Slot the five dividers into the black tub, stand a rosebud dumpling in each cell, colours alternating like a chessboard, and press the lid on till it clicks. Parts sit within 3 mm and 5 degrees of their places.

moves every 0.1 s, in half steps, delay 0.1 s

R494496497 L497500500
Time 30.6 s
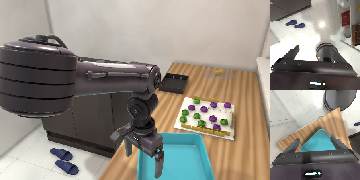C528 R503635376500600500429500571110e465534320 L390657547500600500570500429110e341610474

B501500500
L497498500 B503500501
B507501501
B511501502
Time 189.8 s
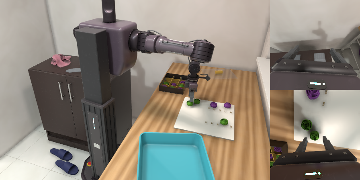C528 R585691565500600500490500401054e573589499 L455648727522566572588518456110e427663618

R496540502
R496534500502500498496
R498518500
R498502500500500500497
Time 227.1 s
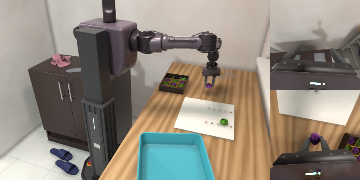C528 R618682594500600500401500510036e587588532 L455648727522566572588518456110e427663618

R430500605500500500497
R430500605500500500509e497496594
R430498605e491496598
R430496603e483502599
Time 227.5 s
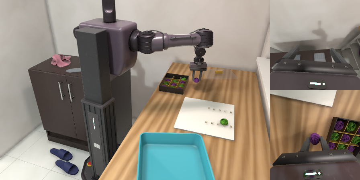C528 R603683618500600500401500510035e588587550 L455648727522566572588518456110e427663618

R430498603e477506600
R432498603500500500497e466508605
R432498601e460508604
R435502593e453504597
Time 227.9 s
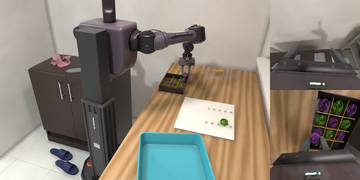C528 R588683642500600500401500510035e582588572 L455648727522566572588518456110e427663618

R454512565502500500509e458500572
R474520537
R488514513502500500497
R498504500
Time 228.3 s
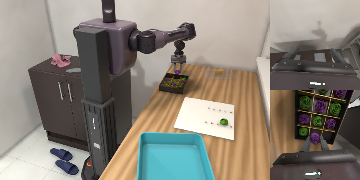C528 R578686657500600500401500511033e574589588 L455648727522566572588518456110e427663618

hold
hold
hold
hold
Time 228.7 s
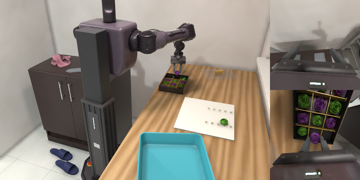C528 R578686658500600500401500510034e574589588 L455648727522566572588518456110e427663618

R498498498500500500496
R498498498500500500509
R498498498500500498509
R498498498500500498509
hold
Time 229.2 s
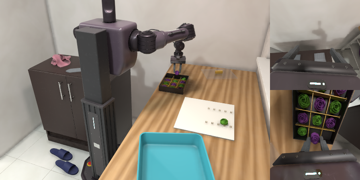C528 R577686658500600500401500510032e574589588 L455648727522566572588518456110e427663618

R498498498500500500509
hold
R500498496
R500500496
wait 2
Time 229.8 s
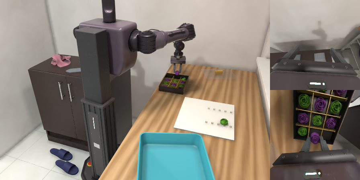C528 R578686658501600500401500510032e574590588 L455648727522566572588518456110e427663618

hold
R500502500
R500510504
R500522502
R500532498
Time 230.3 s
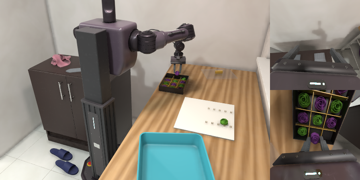C528 R578688658500600500401500510032e573590589 L455648727522566572588518456110e427663618

R500534498
R498532498
R498518498
hold
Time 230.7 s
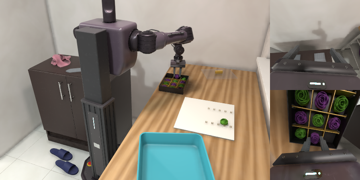C528 R578695658501600500401501510032e572595591 L455648727522566572588518456110e427663618

hold
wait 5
R498498498500500500513
hold
hold
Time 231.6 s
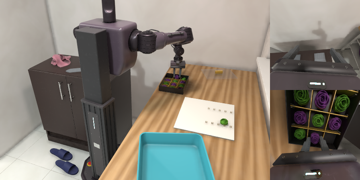C528 R578696658500600500401500510032e572595591 L455648727522566572588518456110e427663618

R498498498
hold
hold
hold
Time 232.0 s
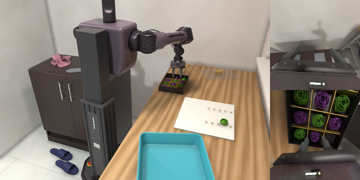C528 R578696658500600500401500510045e572595591 L455648727522566572588518456110e427663618

hold
R498470498
R501442492500498500509
R510434463500494500500e526456465
R518442428500490500500
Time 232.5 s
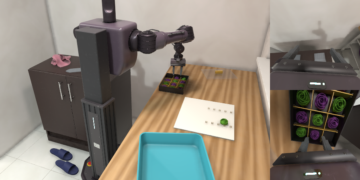C528 R578690658501600500400501510045e573592589 L455648727522566572588518456110e427663618

R530464399500486500500
R535488383500482502500
R536502377500482502500
R536502379500482500500
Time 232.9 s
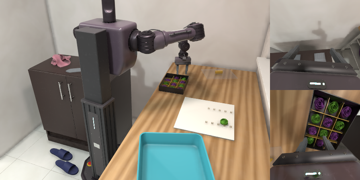C528 R584682638500600501400500499054e584585568 L455648727522566572588518456110e427663618

R536500377498480500500
R536498377498480500500e506500390
R534500379498482500500e496500391
R534500379500482500500e486510392 Le501500506
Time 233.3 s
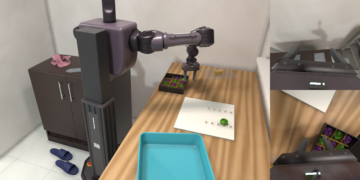C528 R593682610500600501401500484054e588585542 L455648727522566572588518456110e427662618

R534500379500482500500
R536498377498482500500
R536500377498480500500
R536500379500480500500
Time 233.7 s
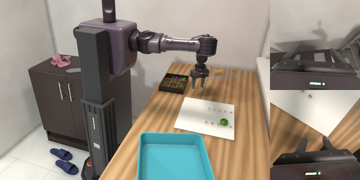C528 R601683583500600501404500470054e582589516 L455648727522566572588518456110e427663618

R534500379498482500500
R534500379498482498500e453504432
R536500379500480498500e456482443
R536500377498480500500e463470456
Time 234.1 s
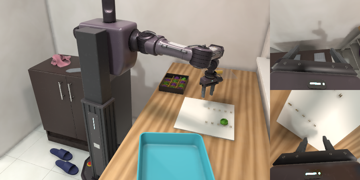C528 R610683556500600501410500457054e571594497 L455648727522566572588518456110e428662618

R536498381498482500500e467464468 Le498502504
R536500381500482498500e469468470
R533506385500482498500
R530514397500484500500
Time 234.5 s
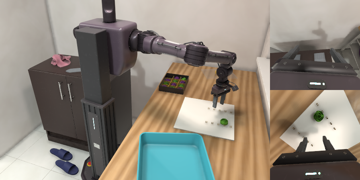C528 R618683529500600500417500444054e563587488 L455648727522566572588518456110e428662618

R518530432500490500500
R507540471498494498500
R501526492
hold
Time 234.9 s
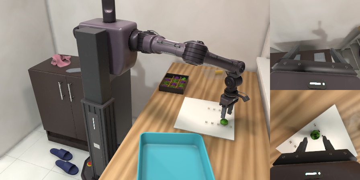C528 R623690513500600500422500437054e562586487 L455648726522566572588518456110e428662618

R496498500
hold
hold
hold
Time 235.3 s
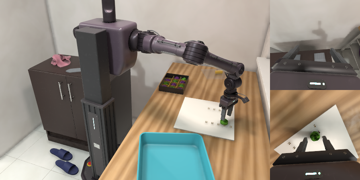C528 R623691513501600500423500437054e562586487 L455648727522566572588518456110e428662618

hold
hold
R496498502
R496498502
hold
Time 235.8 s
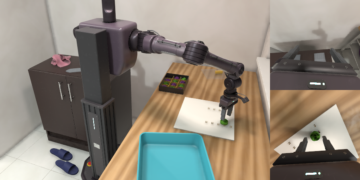C528 R623691513501600500423500437054e562586487 L455648727522566572588518456110e428662618

hold
R496516500
R496536502502500500497
R498538502
R498532498
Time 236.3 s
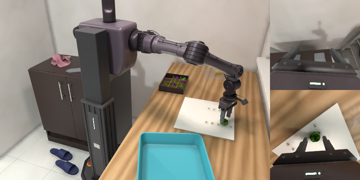C528 R623695513500600500423500437054e564587489 L455648727522566572588518456110e428662618

R496518498
R496502500500500500497
hold
R498498500500500500497
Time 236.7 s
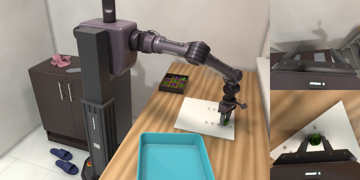C528 R623700513500600500423500437048e565587490 L455648727522566572588518456110e428662618

hold
R498498500500500500497
hold
hold
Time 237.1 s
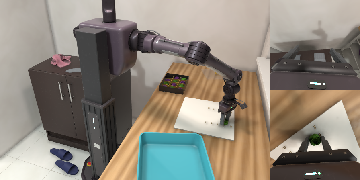C528 R623700513500600500423500437043e566587490 L455648727522566572588518456110e428662618

R498498500500500498497
hold
hold
hold
R498496500500500500497
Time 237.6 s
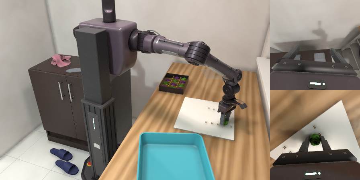C528 R622700513500600500423500437041e565587490 L455648727522566572588518456110e428662618

R498496500500500500496
R498498500500500500509
R498498498500500500497
R500498498500500500496
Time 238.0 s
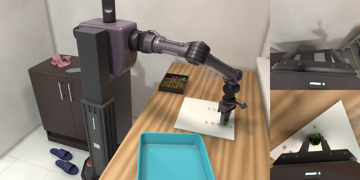C528 R622700513500600500423500437038e565587490 L455648727522566572588518456110e428662618

R498498500500500500509
R498498500
R498498500500500498509
R498498500500500498497
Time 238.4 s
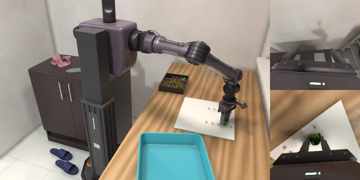C528 R622700513500600500422500437037e566587490 L455648727522566572588518456110e428662618

hold
hold
hold
hold
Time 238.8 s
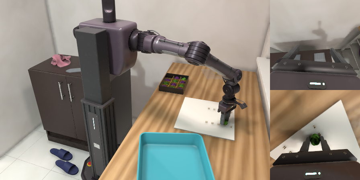C528 R622700513500600500422500437036e565587490 L455648727522566572588518456110e428662618

R498498498500500500496
R500498498500500500509
R500498500500500500509
R498498500500500500509
Re500506500
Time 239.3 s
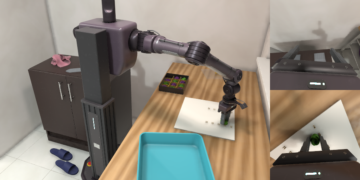C528 R623700513500600501422500437035e565587490 L455648727522566572588518456110e428662618

R496484500
R496458500
R493434507
R487418523
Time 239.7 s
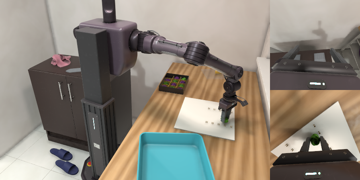C528 R622694514500600501422500437035e563587489 L455648727522566572588518456110e428663618

R476432552500502500500e489500491
R464464587500504500500
R457488610500506500500e524500521
R453498615500506502500
